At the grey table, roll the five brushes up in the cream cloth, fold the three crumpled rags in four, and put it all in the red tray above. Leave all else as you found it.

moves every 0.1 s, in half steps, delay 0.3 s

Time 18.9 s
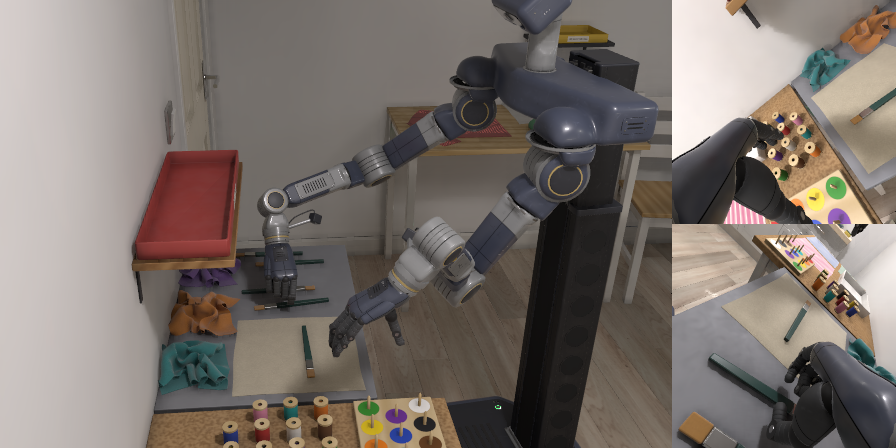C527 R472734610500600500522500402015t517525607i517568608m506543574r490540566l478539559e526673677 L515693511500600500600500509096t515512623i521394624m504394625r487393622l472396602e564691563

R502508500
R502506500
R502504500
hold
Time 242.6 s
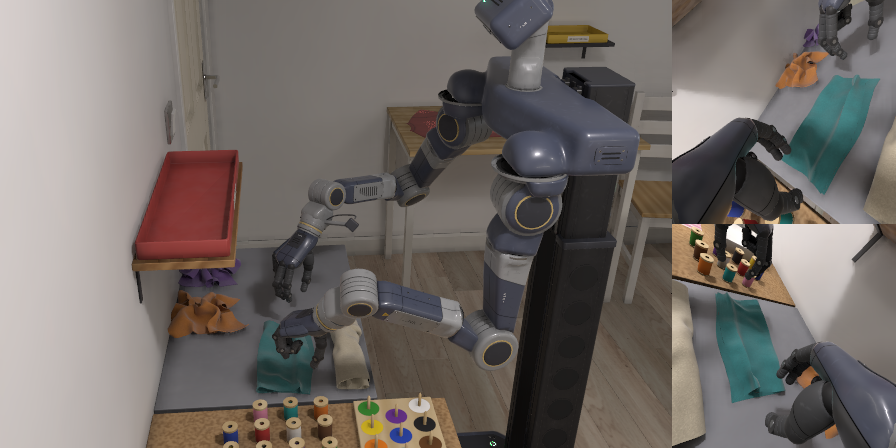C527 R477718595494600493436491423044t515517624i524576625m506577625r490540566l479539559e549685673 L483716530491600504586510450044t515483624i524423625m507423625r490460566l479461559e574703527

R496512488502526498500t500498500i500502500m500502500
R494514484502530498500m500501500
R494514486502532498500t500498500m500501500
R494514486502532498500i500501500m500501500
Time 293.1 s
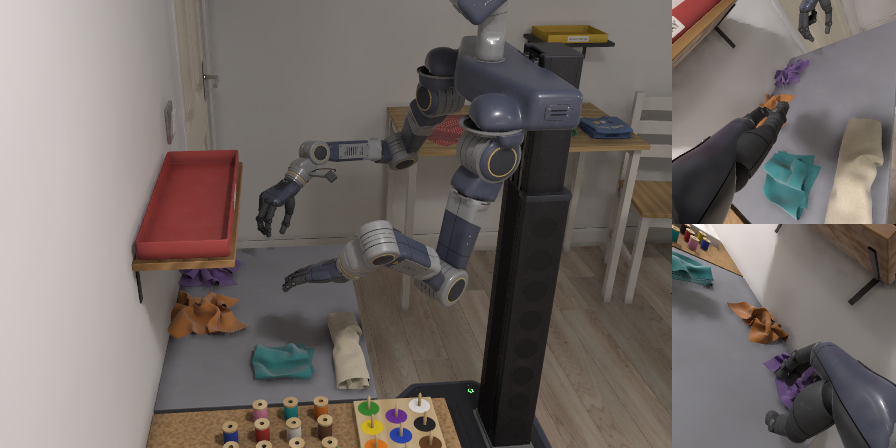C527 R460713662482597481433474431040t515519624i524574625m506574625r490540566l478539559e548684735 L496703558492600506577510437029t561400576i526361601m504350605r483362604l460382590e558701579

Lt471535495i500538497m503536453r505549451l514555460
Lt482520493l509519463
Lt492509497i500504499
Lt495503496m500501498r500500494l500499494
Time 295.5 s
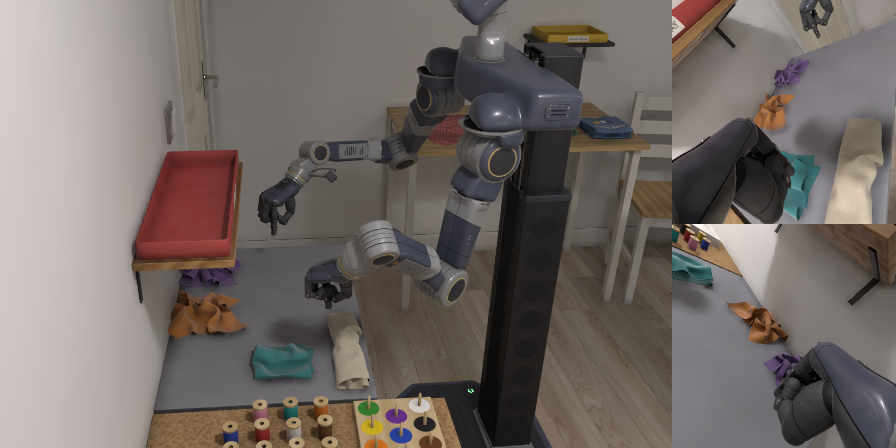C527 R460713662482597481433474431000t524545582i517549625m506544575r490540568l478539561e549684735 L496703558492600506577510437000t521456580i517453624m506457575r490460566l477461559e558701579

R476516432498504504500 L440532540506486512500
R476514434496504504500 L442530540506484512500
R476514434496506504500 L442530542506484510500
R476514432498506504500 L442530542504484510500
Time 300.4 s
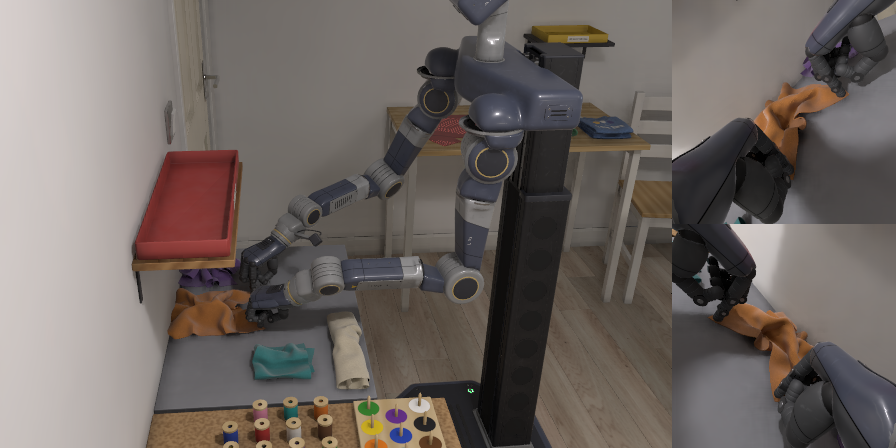C527 R451736624478596484422473443000t521544580i517550625m506544574r490540566l478539559e535694705 L459736587474596509592527470000t521456580i517452625m506457575r490460566l477461559e569704586

R536502522506506494500 L530504506498498492500
R536502522504506494500 L532504504498498492500
R536502522504504492500 L532504504498498492500i500501499
R538504522504504492500 L532504506498498492500
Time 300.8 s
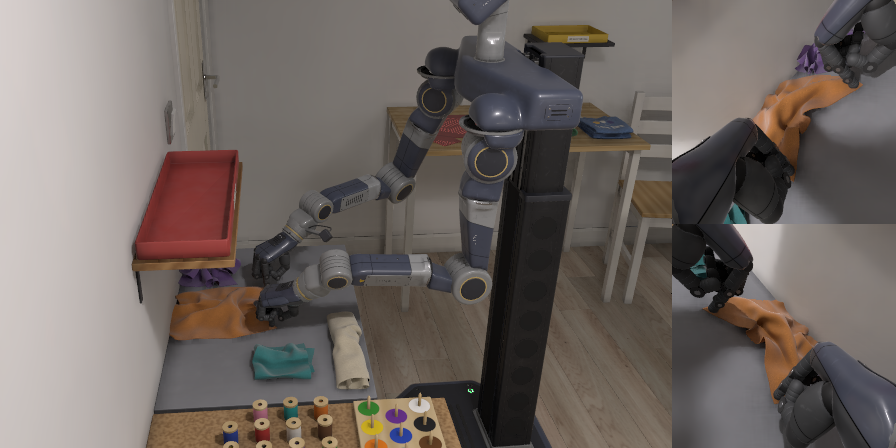C527 R459736629482598488419478446000t521544580i517547624m506544574r490540566l478539559e543697706 L465735588479598506594522472000t521456580i517453624m506457575r490460566l477461559e574704585

R536504524506506494500i500497499 L532504506498498494500
R536504524i500498499 L532504508498498494500i500503499
R534504524504502496500i500497499 L530504512498498494500
R532504526502502496500e550510476 L530504516
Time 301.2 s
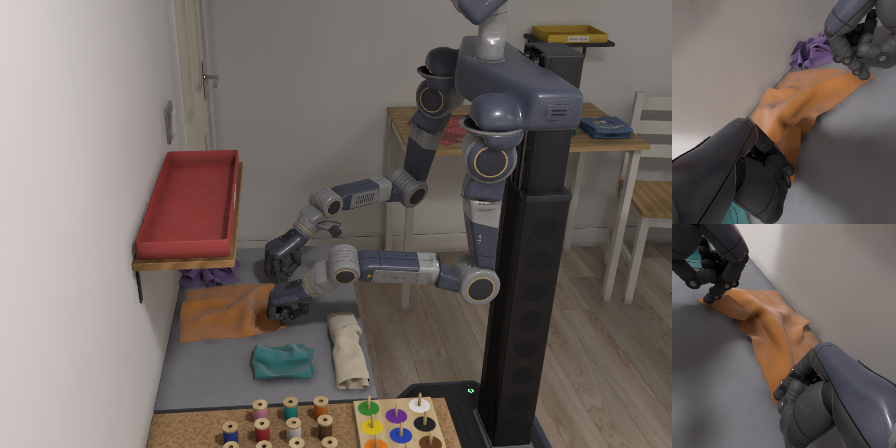C527 R466736634486599491416483449000t521544580i517547624m506544574r490540566l478539559e552700705 L471735589484599505595517474000t521456580i517453624m506457575r490460566l477461559e578704585

R530504526e558510460 L530504518i500503499
R528504526e572508424 L530504522
R526502526i500499500e575498390 L528502522
R526502526e563488390 L528502520
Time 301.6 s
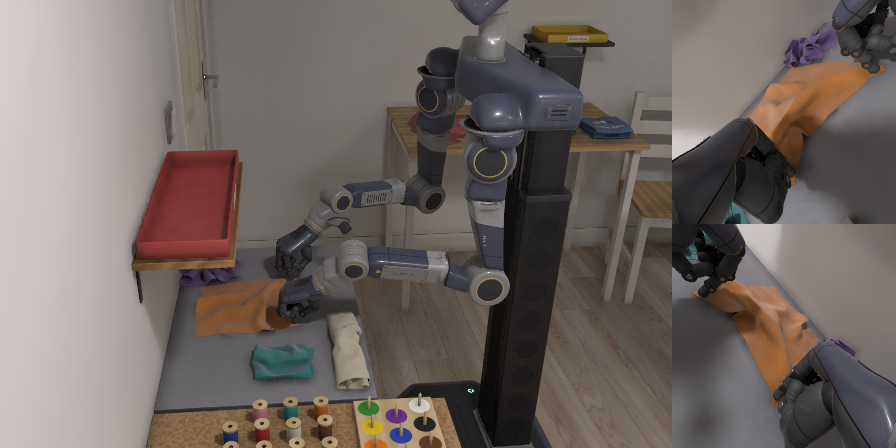C527 R473736640487599492414485450000t521544580i517546624m506544574r490540566l478539559e567704697 L478736592486599504596515475000t521456580i518456623m506457575r490460566l477461559e585704584

R530502524i500502500e548484420 L528502520i500499500
R528502528e536486446 L528502522
R526502528e530486460 L528502522i499498500
R526502528 L528502522
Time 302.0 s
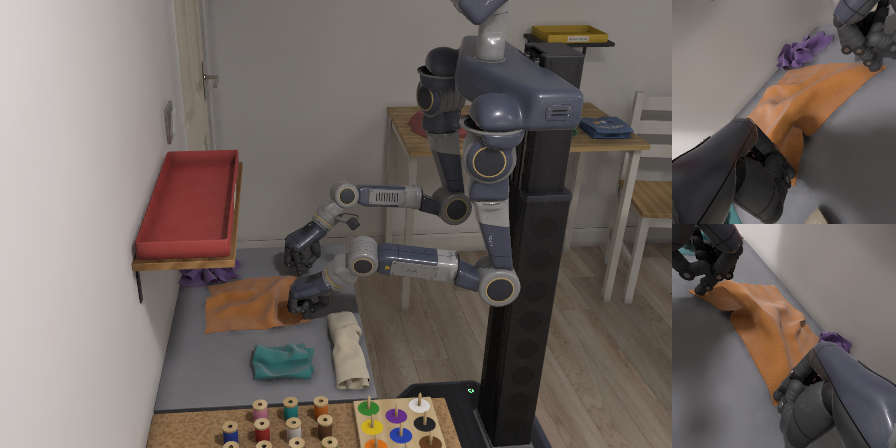C527 R478736645488599492414485450000t521544580i518546624m506544574r490540566l478539559e579703680 L483736596486599504596514475000t521456580i518457622m506457575r490460566l477461559e589703583

R528502528 L528502522i499500500
R528502528 L528502522i500501500
R526502526i499502501 L528502520i500503499
R526502526i499503501 L528502522i500503499
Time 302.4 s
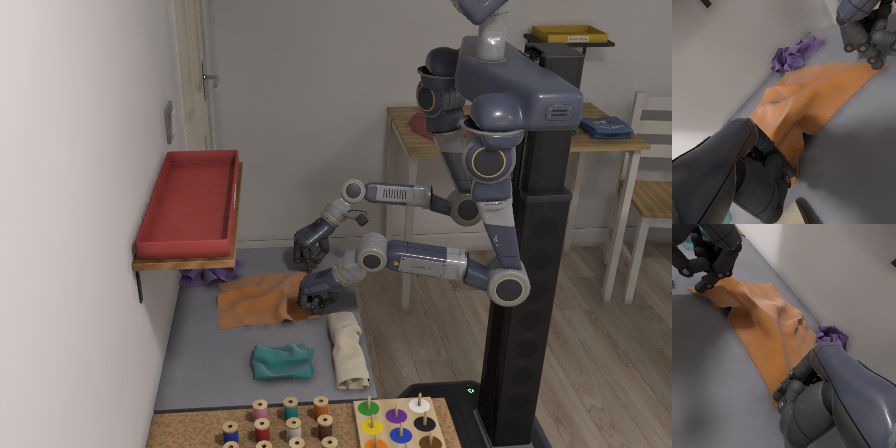C527 R484736651488599492415485450000t520544580i518546624m506544574r490540566l478539559e586699670 L488736601486599503596514475000t521456580i518456622m506457575r490460566l477461559e595702581

R526502528 L528502522i500503499
R524502526i499502501 L528502520
R516502516 L518502512i500502499
Li500501499
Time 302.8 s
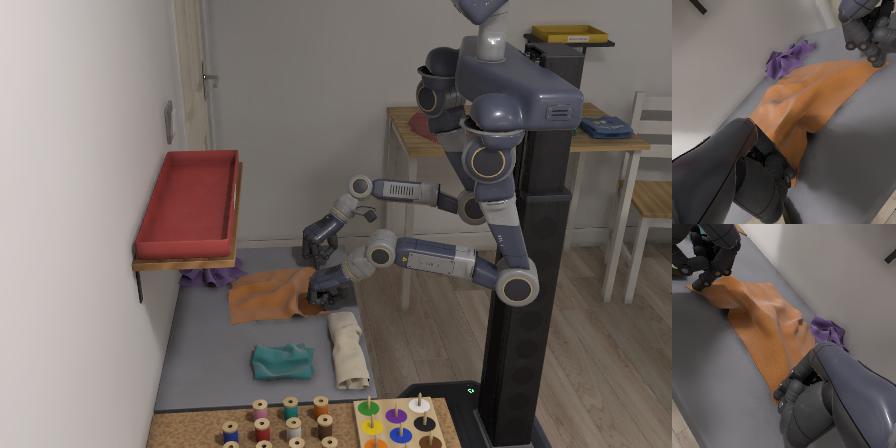C527 R490736657487599493415485450000t521544580i517547624m506544574r490540566l478539559e592696665 L494736606486599504596514475000t521456580i518459622m506457575r490460566l477461559e601700579

hold
Li500499500
hold
Re502504512
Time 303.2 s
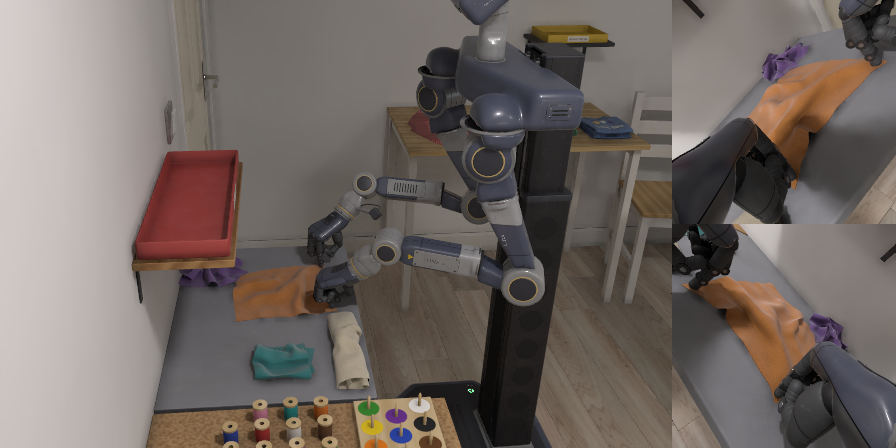C527 R492735658487599493415485450000t521544580i517550625m506544574r490540566l478539559e594695664 L497736607486599504596514475000t521456580i519461621m506457575r490460566l477461559e602700578

Re504508526
Ri500498499e504510534 Li500501500
Re504508536
Re504508534
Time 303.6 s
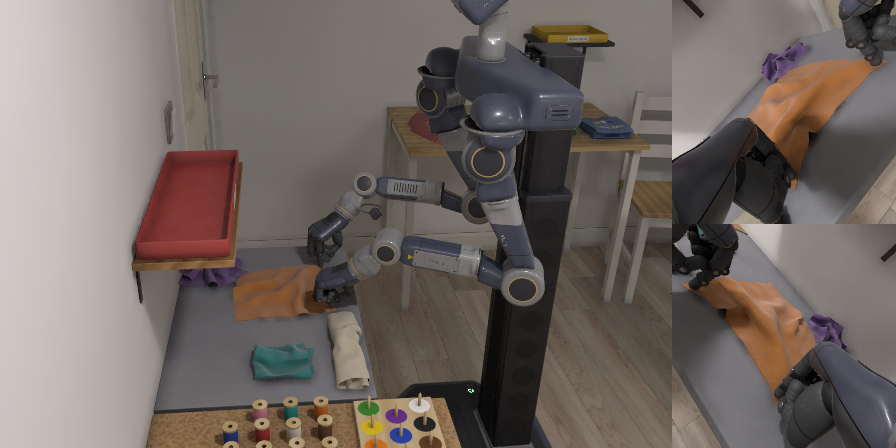C527 R492735658488599493415486450000t521544580i517550625m506544574r490540566l478539559e594696666 L497736607487599504596514475000t521456580i519460621m506457575r490460566l477461559e602700578

R506504504i500497499 L506500502
R514504510i500497499e512498510 L514500500
R518504512i500496499e516494508 L520500500
R520502514i501495498e516494504 L522500500
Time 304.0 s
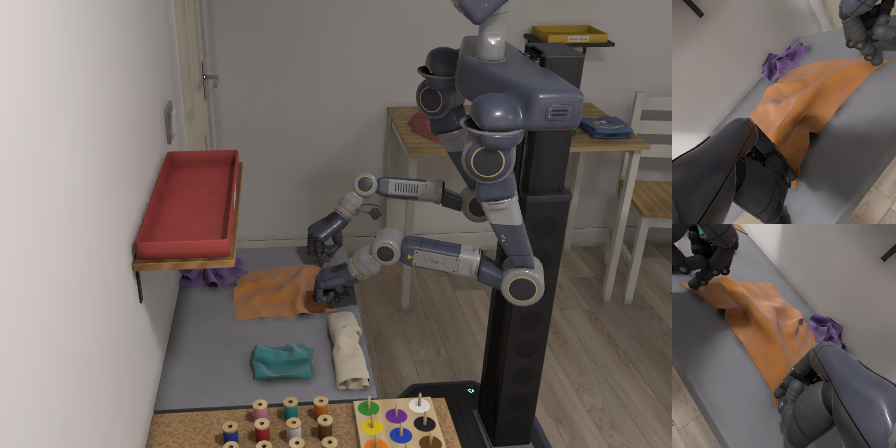C527 R492735659487599493415486450000t521544580i517549625m506544574r490540566l478539559e595697672 L497736607486599504596514475000t521456580i519461621m506457575r490460566l477461559e602700578

R520502514i500496499e518492500 L520502500i500499500
R520502512i500499499e518492502 L520502500
R522502510e520492502 L522500502
R524502508i500499499e522490502 L524500502
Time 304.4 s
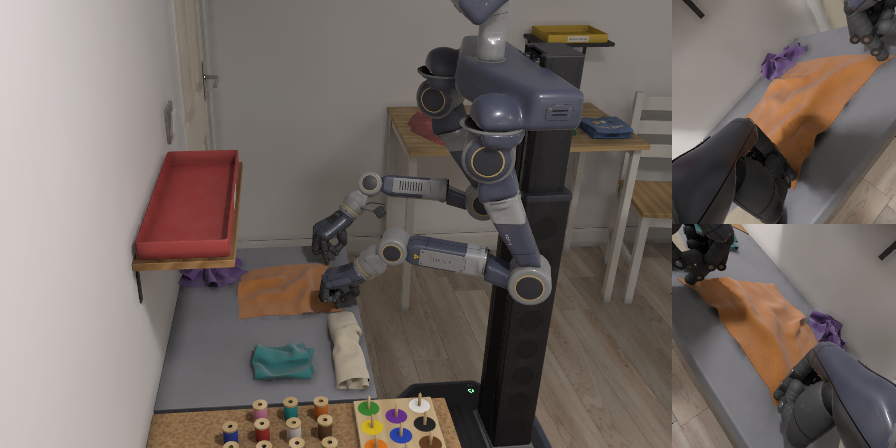C527 R496736662488599493415486450000t521544580i518546624m506544574r490540566l478539559e599696673 L501736607486599504596514475000t521456580i519461621m506457575r490460566l477461559e607698577

R524502506i499501500e522488502 L526500502
R524502506e524488504 L526500502i500501500
R526502504i501496499e526486506 L526502504e520488486
R526502504i500499500e526486506 L526502504
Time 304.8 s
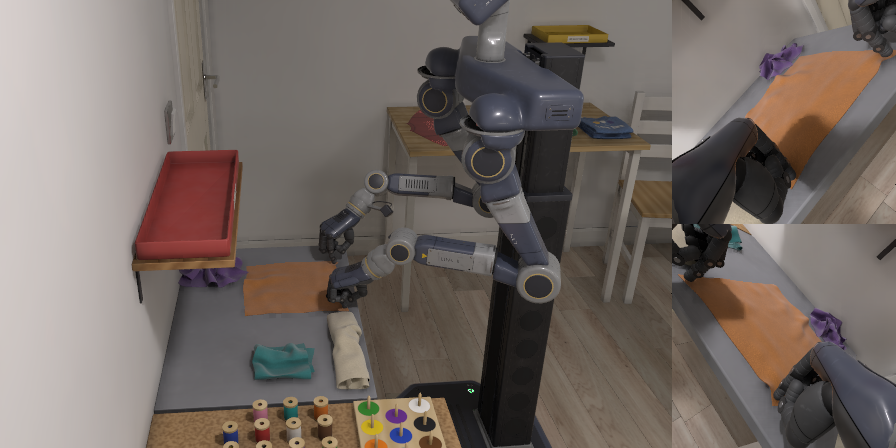C527 R500736663488599493415486450000t521544580i518546623m506544574r490540566l478539559e602694674 L505736608487599504596514475000t521456580i519460621m506457575r490460566l477461559e610696576

R520502504i501493497e518490504 L518500502i500501499
Ri501495498e508496502 L508500502
Ri501495498
Ri501496498 L500500500
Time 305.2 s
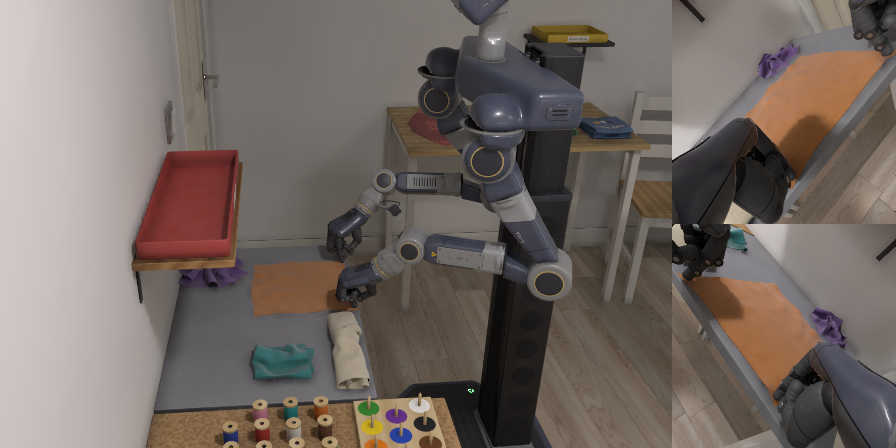C527 R505736664488599493415486450000t521544580i518546624m506544574r490540566l478539559e608691675 L511736608486599504596514475000t521456580i519460621m506457575r490460566l477461559e615694573

Li498494504
R494490498500502500500 L496490500500498500500i498492504
R486476498500506498500i499502501 L486476500500496498500i498491504
R472470498502512496500i498507504 L468470498500492496500
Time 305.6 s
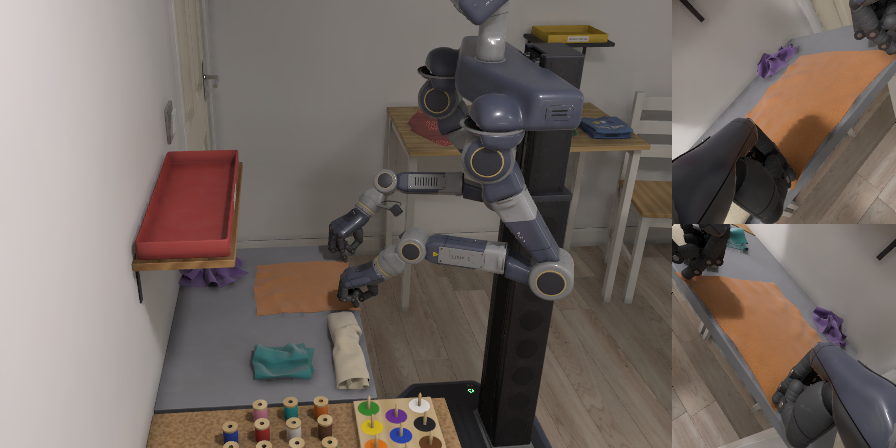C527 R506736664488599493414486450000t521544580i519540621m506544574r490540566l478539559e609691675 L511736608487599504596514475000t521456580i519461620m506457575r490460566l477461559e616693573

R454474494502516496500i498508504 L454474496500488496500
R440480492502522494500 L442480496498482494500i500501500
R434484490502526492500i500502501 L432484498498480492500
R430486490502528492500 L426484498498480492500i500501500
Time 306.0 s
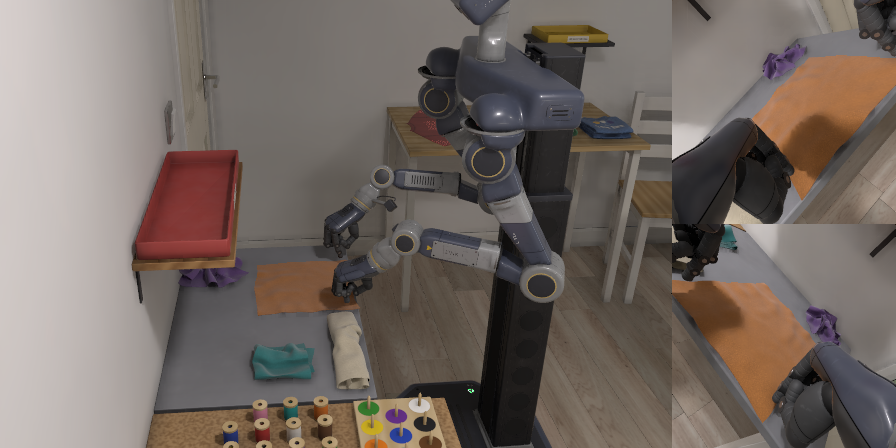C527 R501731664489599495411488456000t521544580i518544623m506544574r490540566l478539559e606693675 L506731608488599503597512479000t521456580i517452624m506457575r490460566l477461559e612696575

R428486492502530494500 L428486496498478492500
R448488494502522496500 L448488496500484494500i500499500
R480494496 L478494498500494498500
R500498498500502500500
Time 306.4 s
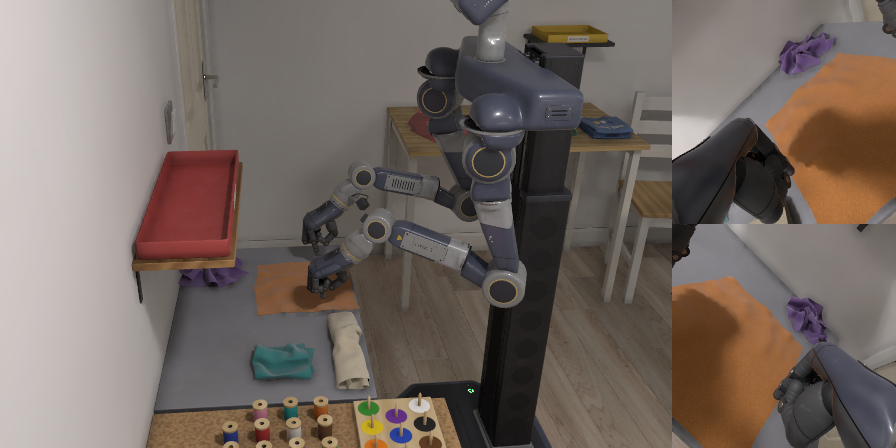C527 R486728662495600498404494474000t521544580i518547624m506544574r490540566l478539559e589701681 L491728607494600501600506494000t521456580i517453624m506457575r490460566l477461559e593702580

R506498498
Li500498501
hold
hold
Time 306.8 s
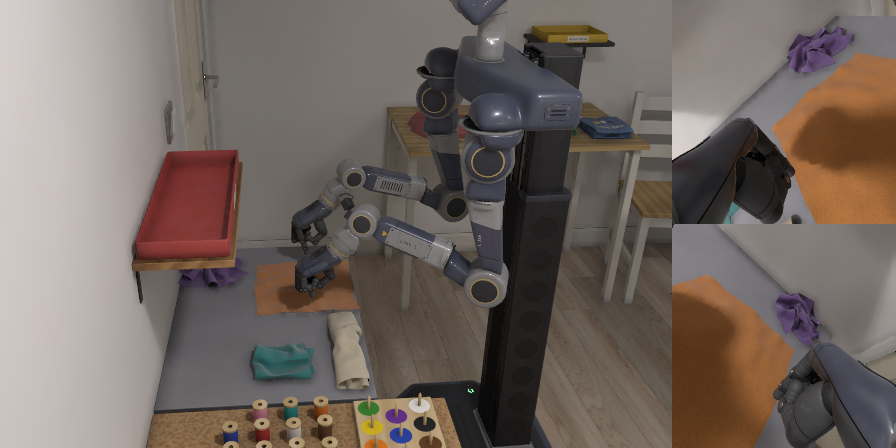C527 R482727661496600499402496481000t521544580i518548624m506544574r490540566l478539559e579703686 L487727606496600500600504499000t521456580i518454624m506457575r490460566l477461559e584704582

L500500502
hold
L502500500
hold
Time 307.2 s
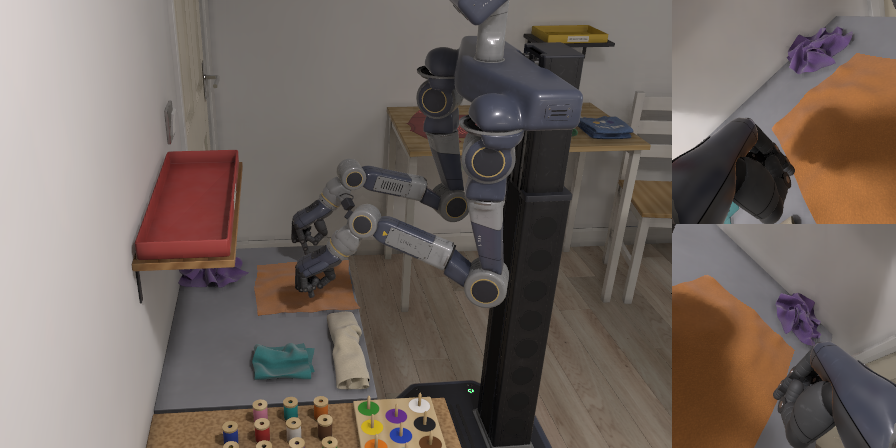C527 R482727661496600499402496481000t521544580i518548624m506544574r490540566l478539559e579703686 L486727606496600500600504499000t521456580i518452625m506457575r490460566l477461559e584704582

hold
Li499499500
Lt499500510i499490503m500500505
Lt498509531i500476505m499495523
Lt495534542i503456503m498472543l501500500
Lt495550531i505457499m498449543
Lt497543513i505472497m499452525l501500500
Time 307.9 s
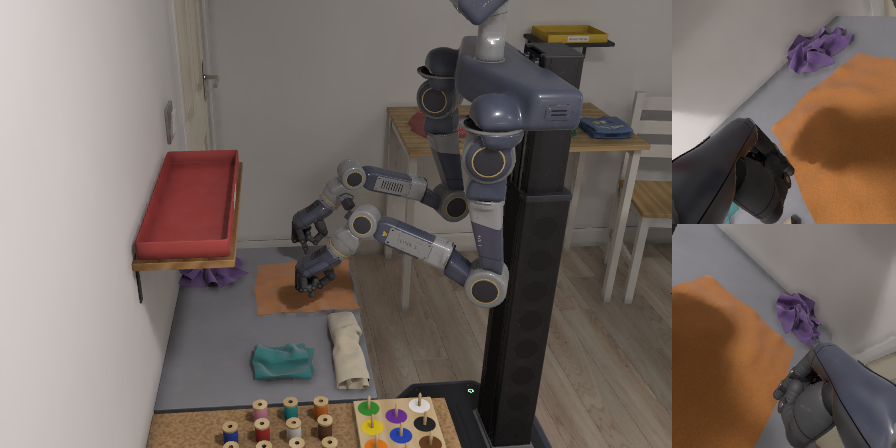C527 R482727661496600499402496481000t521544580i518548624m506544574r490540566l478539559e580703686 L486727606496600500600504499000t521456582i517451625m506457576r490460566l477461559e584704582

Li504486497m503470506
Lt500511498i502491497m502482499
hold
Ri500501500
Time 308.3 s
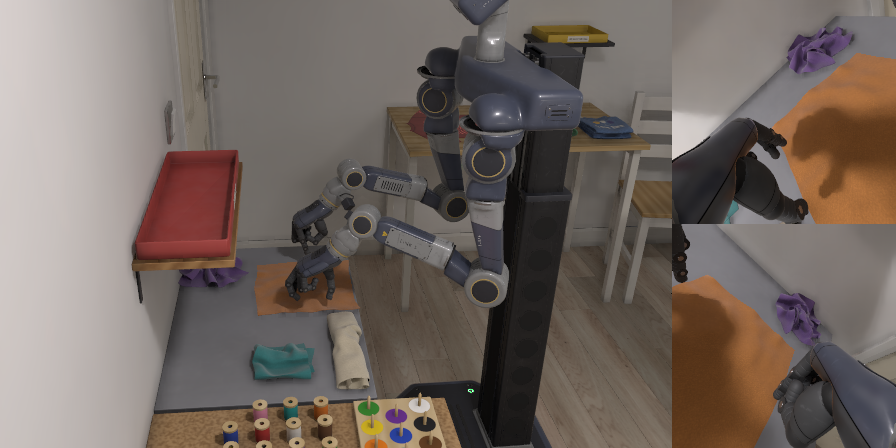C527 R482727661496600499402496481000t521544580i518548624m506544574r490540566l478539559e580703686 L486727606496600500600504499086t516505625i522401626m504407626r490460566l478461559e584704582

Rt500500507i499509502m500500504
Rt499493528i498528505m499502520
Rt495469543i501546503m499523542 Li501496499
Rt495447533i503547498m500554543l501500500
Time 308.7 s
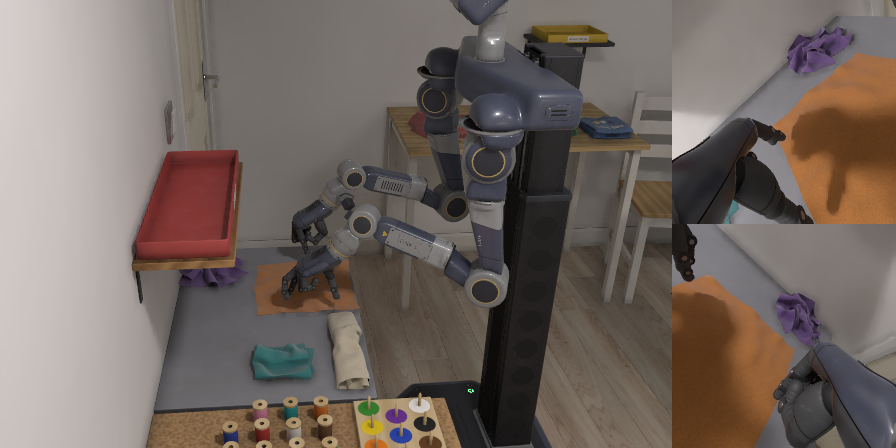C527 R482727661496600499402496481000t521544580i518547624m506544574r490540566l478539559e580703686 L486727606496600500600504499096t516512623i523398625m506394625r490460566l478461559e584704582

Rt496453514m501552527
Rt499475501i504512498
Rt500491498i505510497m501516500
Rt500496499m501509500
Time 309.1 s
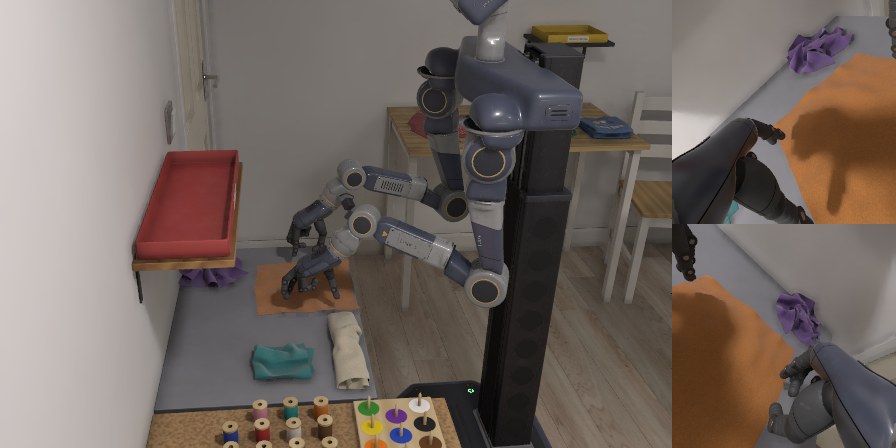C527 R482727661496600499402496481047t516516623i518588628m505567618r490540566l478539559e580703686 L486727606496600500600504499096t516512623i524395625m506394625r490460566l478461559e584704582

Rm500506500
Rm500502500
Ri500501500
Rt500502501i500497501m500499500 Lt499499500i500504501m500503500
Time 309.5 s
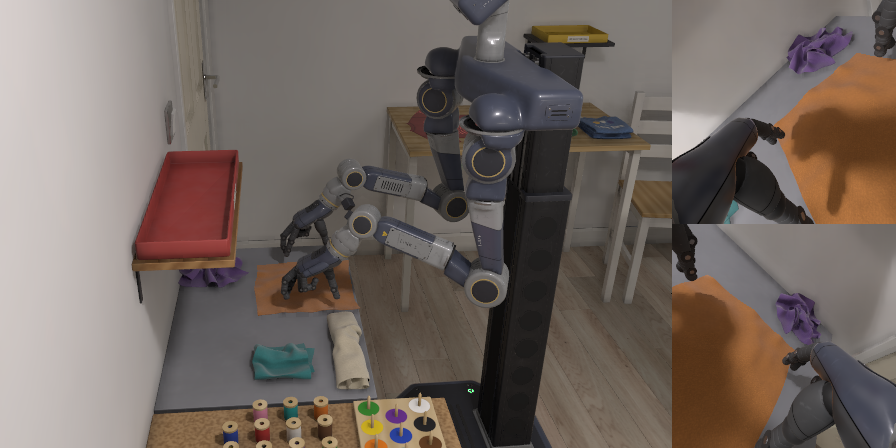C527 R482727661496600499402496481096t515488623i524605624m506605625r490540566l478539559e580703686 L486727606496600500600504499096t516512623i524394624m506394625r490460566l478461559e584704582

R500502500t500505502i500492502m500495500 L502502500t499495501i500508501m500506500
R500504500t500506501i500492501m500494500 L500504502t500494502i500507501m500506501
R500504500t500509501i500495500 L498506502t500492501i500505500m500506501
R498506498i500496500m500494500 L498506502i500505500m500506500
R498506498t500508500i500496500 L498506500
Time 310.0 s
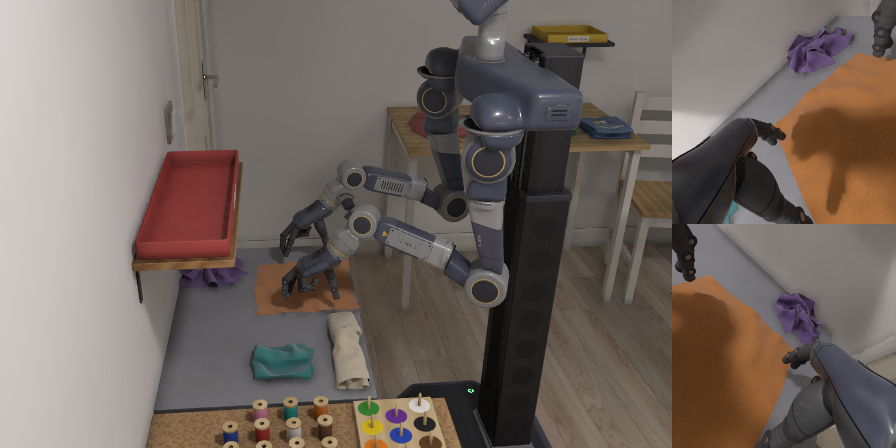C527 R482727661496600499402496481096t515489624i524602625m506604625r490540566l478539559e579703686 L486727606496600500600504499096t515510623i524399625m506397625r490460566l478461559e584704582

R498506498t500507500i500495500m500494500 L498506500t500496500i500505500m500505500
R500506500i500496500m500495500 L498504500t500496500i500505500m500505500
R500506500t500504499i500496500m500494500 L500504502t500494500i500505500m500505500
R500506498i500496500m500495500 L500506502t500496500i500505500m501505500
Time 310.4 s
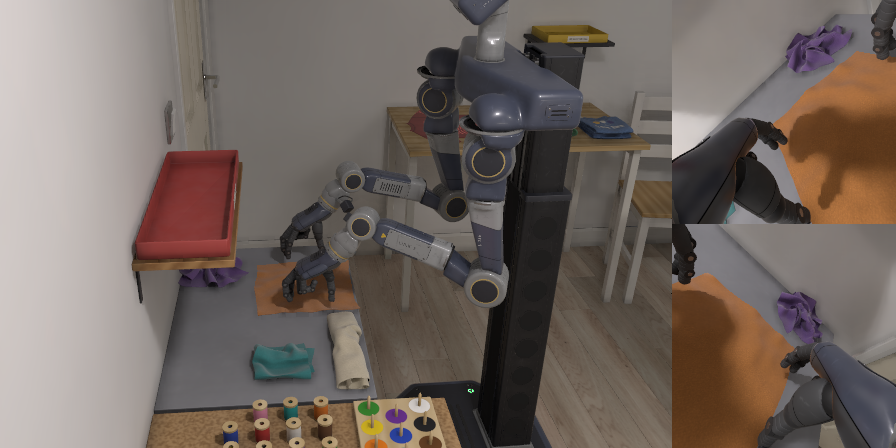C527 R481729661496600499402496481082t515499626i524595626m506597625r490540566l478539559e579703687 L486729607496600500600504499082t515502625i524406625m506404625r490460566l478461559e584704582

R498506498t500504500i500496500m500494500 L500508502t500495500i500505500m501505500
R498504498i500496500m500495500 L498506500i500505500m500505500
R498504500t500504500i500494500m500494500 L498506500t500495500i500505500m500505500
R498506500m500495500 L498504502t500491500i500505500m500505500
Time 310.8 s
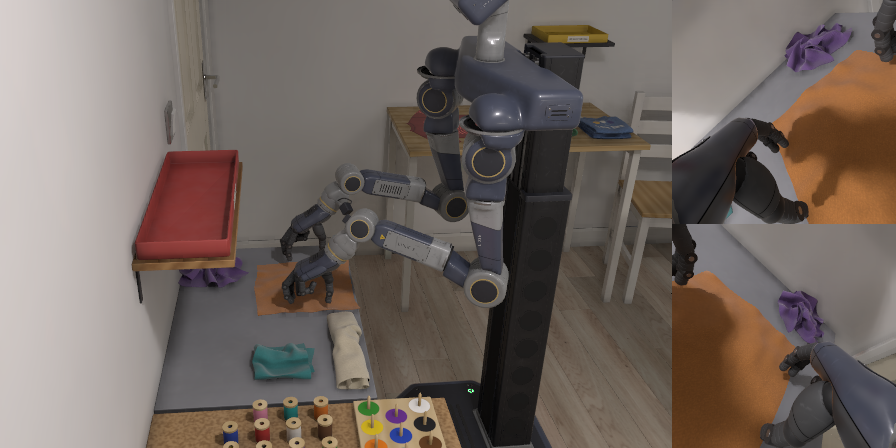C527 R480730660496600499402496481069t515505625i524589626m506590625r490540566l478539559e579703687 L485730607496600500600504499070t515496625i524412625m506410625r490460566l478461559e584704582

R500506500t500503500i500495500m500495500 L498506502t500496500i500505500m500505500
R500508498t500503500i500495500m500495500 L500508500t500497500i500503500m500505500
R502510500t500503500 L502508500t500501500i500501500m500501500
R502510500t500504500i500498500 L502510500t500494499i500503499m500502499r500500499
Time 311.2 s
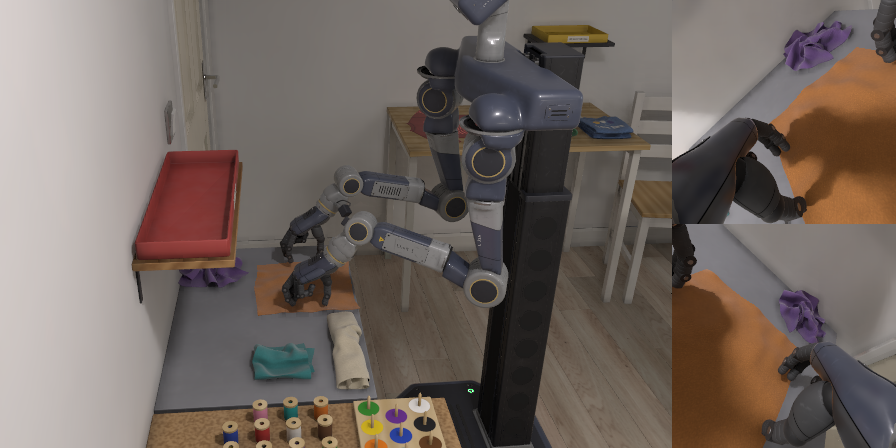C527 R480732660496600499402496481058t515510625i524582626m506582625r490540566l478539559e579703687 L484732607496600500600504499055t515489625i524419625m506417625r490460566l478461559e584704582

R502510500t500502500i500498500m500498500 L502510500t500497500i500501500m500501500r500501500
R502508500t500500499i500500499m501500500 L502508500t500494500i500504500m500504500r500500499
R502506500t500501500i500501500 L502506500t499500500i500499500m500500501r500500501
R500506500i500501500m500501500 L502508500i500498500
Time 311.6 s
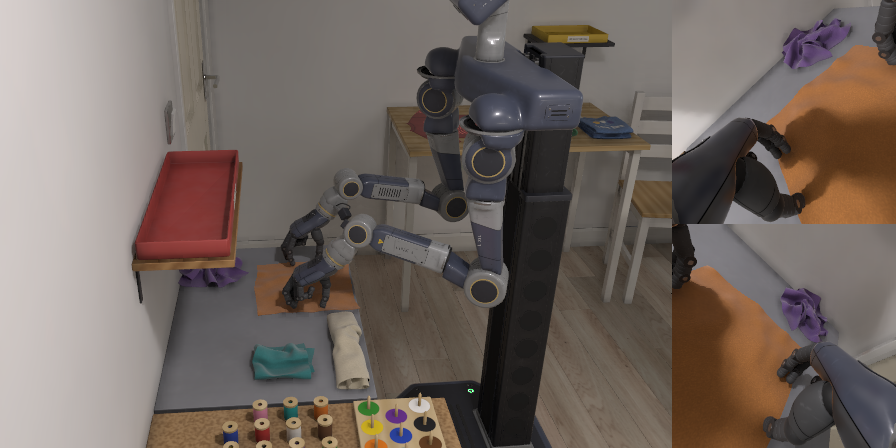C527 R479734660496600499402496481049t515514625i524578626m506578625r490540566l478539559e580703686 L484734607496600500600504498048t515485624i524423625m506421625r490460566l478461559e584704582

R500508500t500502500 L500510500t500501500m500499500
R500510500t500502500 L500512498
hold
Lr500500499
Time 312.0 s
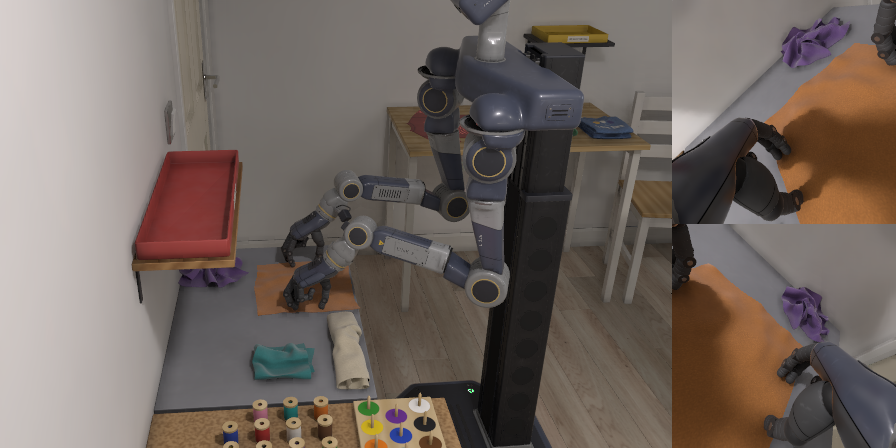C527 R480735660496600499402496481049t515514624i524579625m507578625r490540566l478539559e579703686 L484735607495600500600505499047t515484624i524423625m506422626r490460566l478461559e584704582

hold
Rt500503500i500498500m500498500 Lt500498500i500502500m500502500
Rt500504500 Lt500495500
Rt500501500i500499500m500499500 Lt501487499i500506500m500506499r500500498l501500498
Rt500505500i500498500m500498499 Lt501481497i499508499m500508498r500500497
Rt500501500i500499500m500499500 Lt501500500i500501500m500501500r500500501l500500501
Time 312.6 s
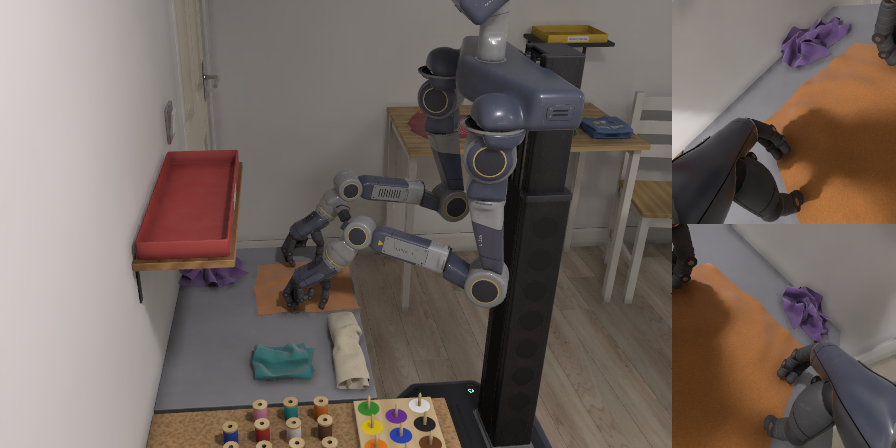C527 R480735660497600499402497481048t515514624i524577625m506577625r490540566l478539559e579703687 L484735607496600500600504499046t515484624i524423625m506423625r490460566l478461559e584704582

Rt500505500i500498500m500498500 Lt501500500i500502500m500502500r500500501l500500501
Rt500501500i500499500m500500501 Lt501498500i500503500m500503500r500499499l500500499
Rt500503500m500499500 L502508500t500499501i500504500m500503500r500500498
Rt501510500i499496500m500496499r500500498l501501499 Lt500503501i500499500m500499500r500500499l501500500
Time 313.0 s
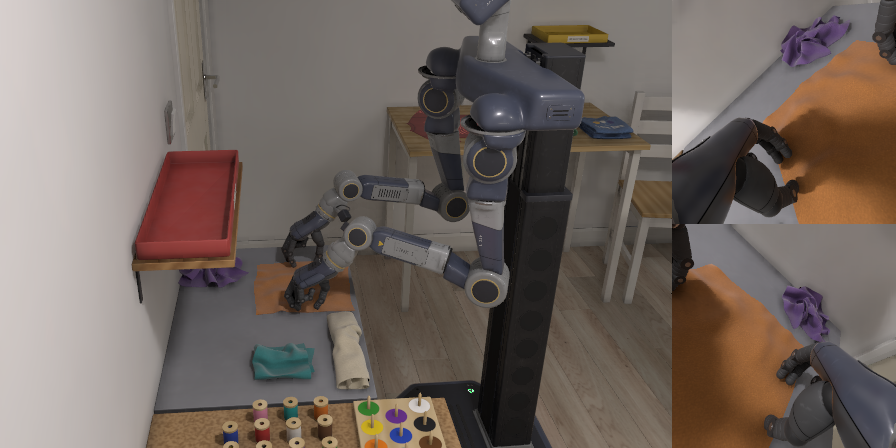C527 R480735660497600499402497481046t515514624i524576625m506575625r490540566l478539559e579703687 L484735607496600500600504499031t515474623i523428625m506428625r490460565l479461559e584704582

Rt500505500i500499500m500499499r501500500l501500500 Lt500507502i500495501m500495501r500500502l500500502
Rt500508499i500497499m500497499r500500499 Lt500508502m500495501r500500502
Rt500503500i500502500m500502500r500500501l500500501 Lt500509502i500497500r500500502
Rm500502501 Lt500510501
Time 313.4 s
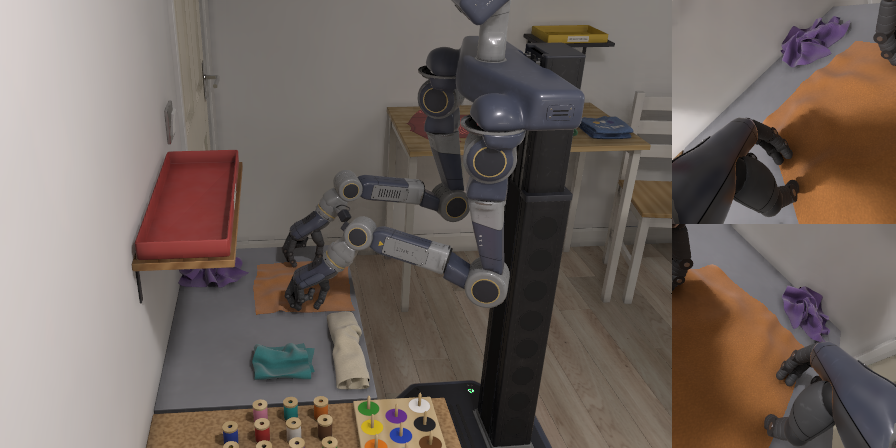C527 R480735660497600499402497481042t515516624i523573625m506573625r490540565l479539559e579703687 L484735607495600500600505499028t515473623i523430625m506430624r490460564l479461558e584704582

Rm500502501 Lt501511501
Ri500499500m500499500 Lt501509501i500502500m500502500
Rt500503500 Li500501500m500501500
Rt500501500i500499500m500499500 Lt501499501i500502500m500502500r500500499
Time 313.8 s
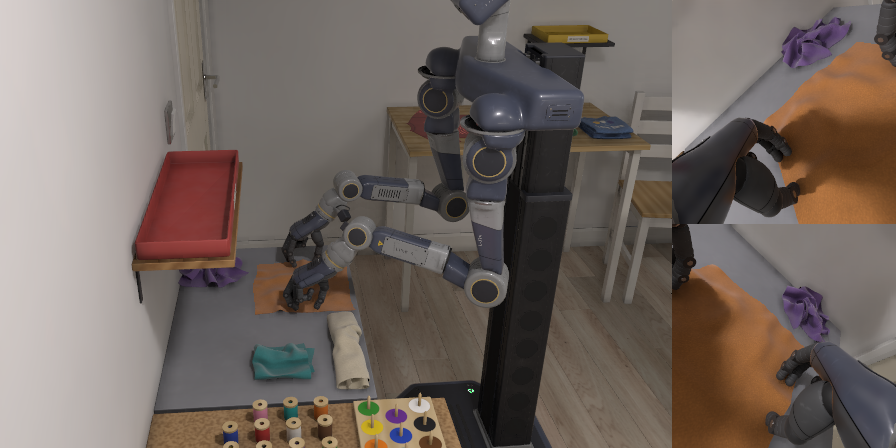C527 R479735660497600499402496481041t515518624i523574625m506574625r490540566l479539560e579703687 L484735607495600500600505499035t515476624i523426625m506426625r490460566l478461559e584704582

Rt500505500i500498500m500498500 Lt501492499i500503499m500504499r500500497l501500498
Rt501513498i500495499m500495499r500500497l500500498 Lt501490498i500504499m500505498
Rt500500501i500499500m500499500r500500499l500500499 Lt501493499m500503499r500500497l501499497
R500508500t500500501i500501500m500501500r500500501l500500501 Lt500499500i500501500r500500497
Rt500497501l500500501 Lt500502502m500499501r500500497l500500498
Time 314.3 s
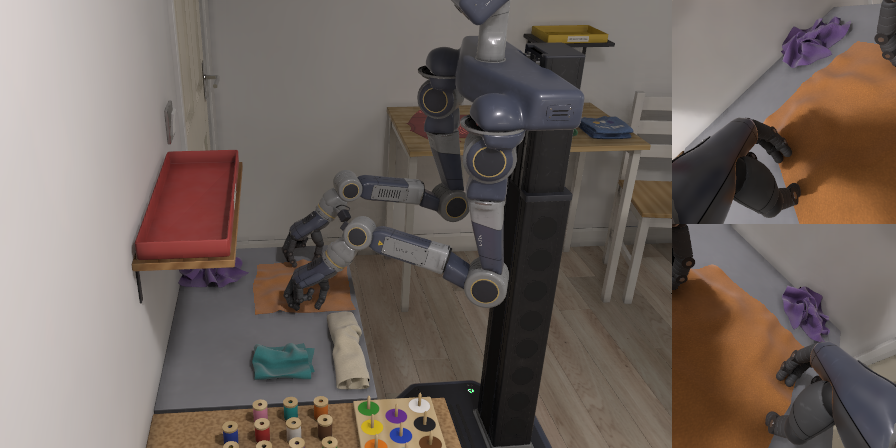C527 R480735660496600499402496481040t515518624i523573625m506573625r490540566l479539560e579703687 L484735607496600500600504499033t515476624i523428625m506428625r490460565l479461559e584704582

Rt500499500m500500501r500500501 Ll500500498
Rt500504500i500497500m500497500r500500499l501500499 Lt500504502r500500501l501500500
Rt500502500r499500500l501500500 Li500498501m500499501r500500505l500501505
Rt500504500i500499500r500500499 Lt500499500i500500501m500502500l500501504
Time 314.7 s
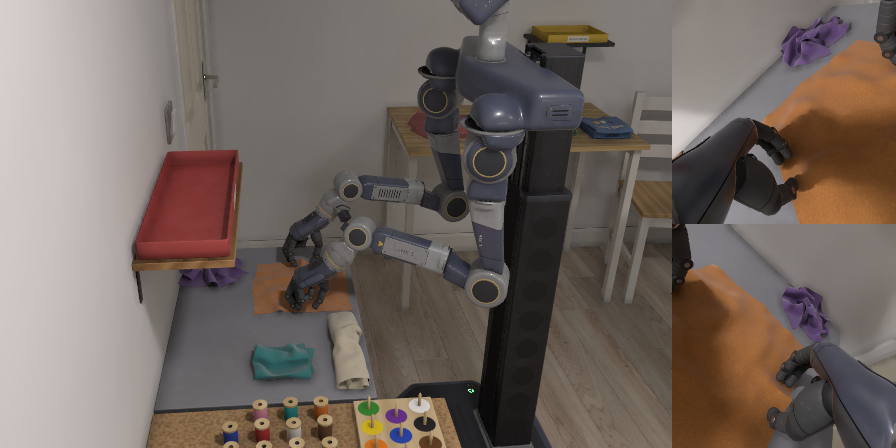C527 R479735660496600499402496481034t515523624i523572625m506572625r490540566l478539560e579703687 L484735607496600500600504499024t515470623i523431624m506431624r490460561l479460556e584704582

Rt500499500r500500501 Lt501494499i500503500m500504499r500499500l499500500
Rt500504500i500498500m500498500r501500500 Lt501495499r500500497l501500497
Rt501511498i500494499m500495499r500500498l500500498 Lt501498500l501499497
Rt502519495i499491498m500491497r500500497 Lt500501501r500500497l501499498
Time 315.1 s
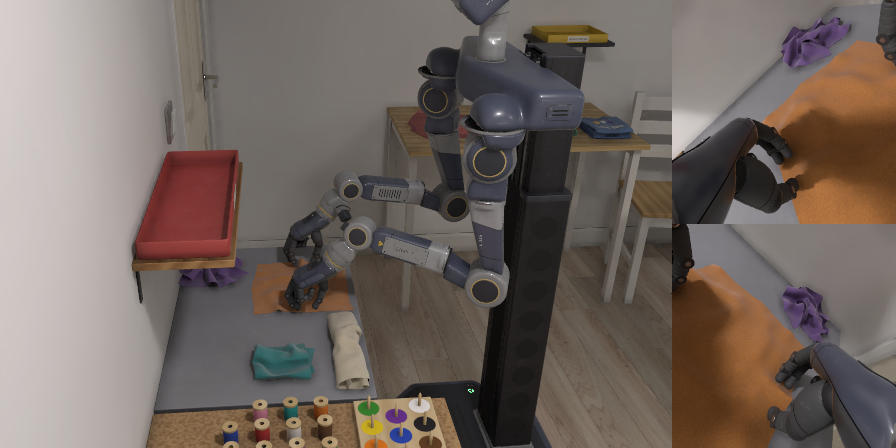C527 R480735660496600499402496481030t515524624i523570625m506569625r490540566l479539559e579703687 L484735607495600500600505499024t515470623i523430625m506431625r490460565l479461559e584704582

Rt500498501i500501501m500502501r500500501l500500501 Lt500503501i500499500m500500501
Rt499489503r500500502 Lm500499501r499499499
Rt499485504i501506502m500506502 Lt500503501r499499501l500500501
Rt499486502i501504500
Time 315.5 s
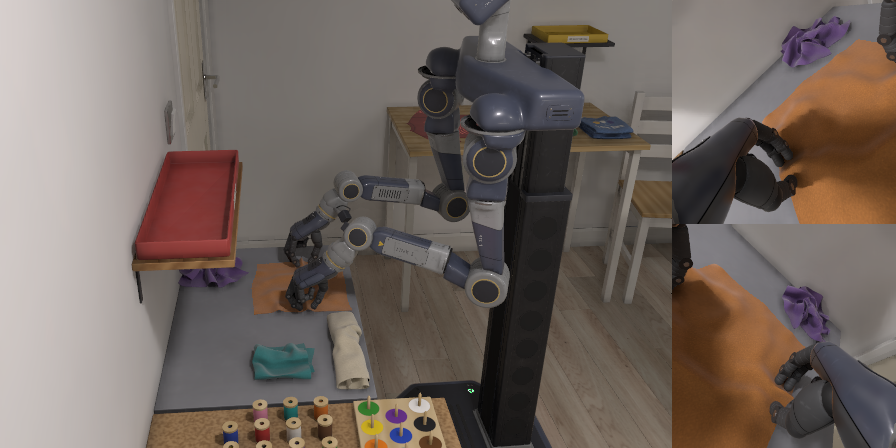C527 R480735660496600499402496481015t516534622i523564624m506564624r490540564l479539558e579703686 L484735607495600500600505499018t515466623i523433625m506434624r491460562l479460555e584704582

Rt499489502i500499500m500499500 Lt500503501r500500502
Rt499490502m500498500 Lt500504501i500501500r500500502l500500501
Rt500496501m500499500 Li500503500m500502500r500501504l500501504
Rt501508499i500495499m500496499r500500499l500500499 Lt500503501i500499500m500501500
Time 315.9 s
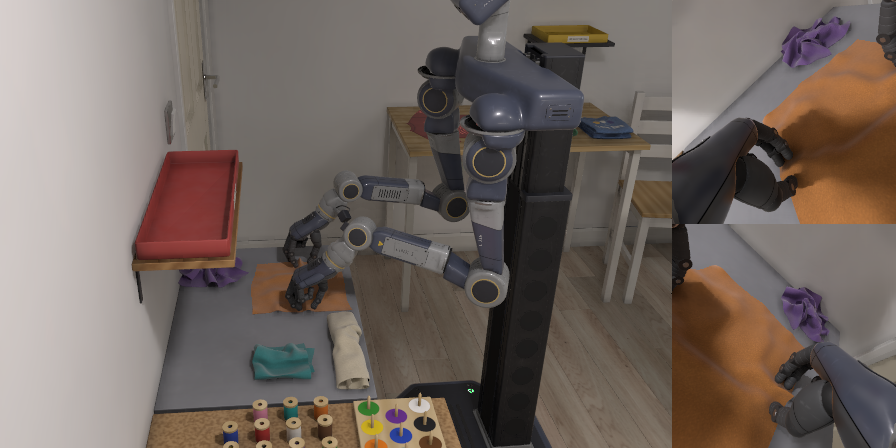C527 R479735660496600499402495481025t515529624i524569626m506569625r490540566l479539560e579703686 L484735607495600500600505499020t515467623i523432625m506433625r490459562l479460556e584704582

Rt500499500i500498500m500499500 Lt501495499i500502500m500504499r500500501l500501501
Rt500503499i500497499m500498499 Lt501487496i499506498m500507497r500500497l501500497
Rt501510497i499494498m500495498r500501498l500501498 Lt502486495i499508498m500507497
Rt502516495i499491497m500492497r500500497l501500497 Lt501491498r500500497
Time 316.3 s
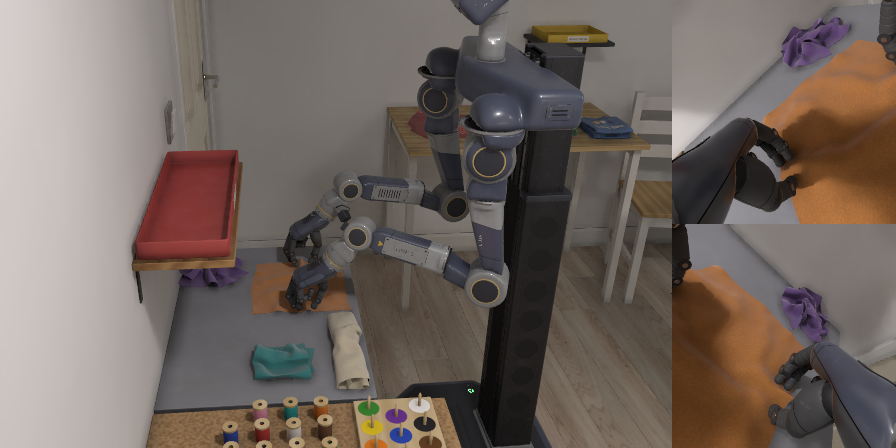C527 R479735660496600499402496481024t515528624i524566626m506567625r490540566l479539560e579703686 L484735607495600500600505499019t515467623i523433625m506434625r490460565l478461559e584704582

Rt502515496l501501497 Lt500500501i500501501m500500501r500500497l501499498
Rt501507498r500500497 Lt499504502i500499501l501499498
Rt500500501i500500501m500499500r500500497l500500498 Lt499505502m500499502r500500497l500500498
Rt500498502m500500501l500500498 Li501498501l500500498
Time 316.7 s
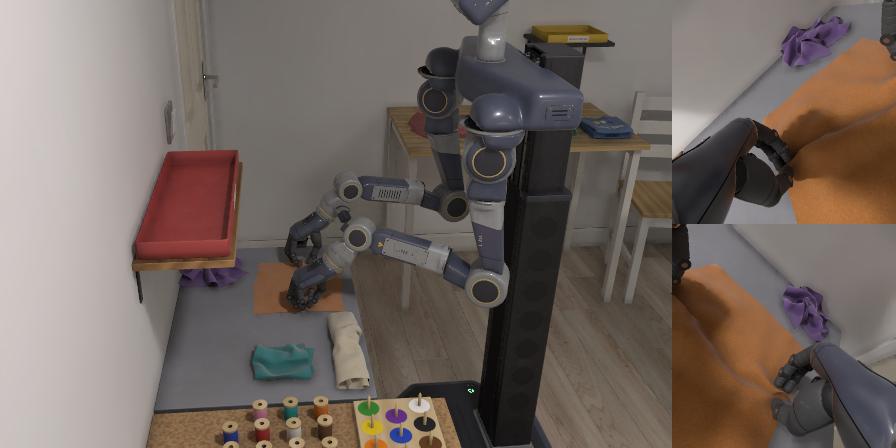C527 R479735660496600499402496481008t516537621i523560624m506561623r490541564l479540557e580703686 L484736607495600500600505499001t516456620i523439623m506441622r490460562l479461556e584704582

Rm500499501r500500497l500500498 Lt500504502m500499501l500500499
Ri500499501l500501498 Lt499508502i501497501m500498501r500500506l500501506
Rt500501500i500498500m500498500r499501498l500501498 Lt500505502r500500507
Rt499500500r499501498l500501498 L504506500t500500501i500499500m500501500r500499504l500500504
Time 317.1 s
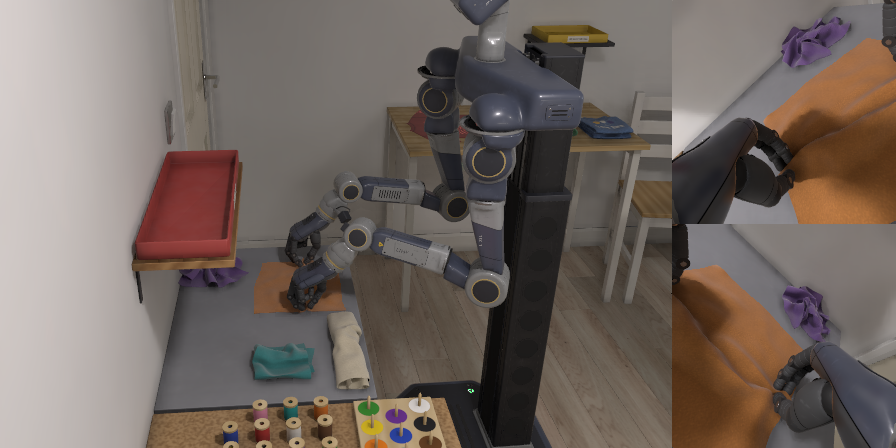C527 R479736660496600499402496481002t516541621i523557623m506559623r491540560l479540555e580703686 L484735607495600500600505499005t516459622i523438624m506441624r490460559l479460554e585704582

Rt499498501m500499500 Lt501495499i500503500m500503499r500499498l501499498
Rt499496502i500501501m500500501r500502499 Lt501494498m500504499r500500497
Rr500501501l500500501 Lr500500497
Rt500501500i500498500m500498500r500500502l500499502 Lt501492497i499505498m499505498r500500497l500500498
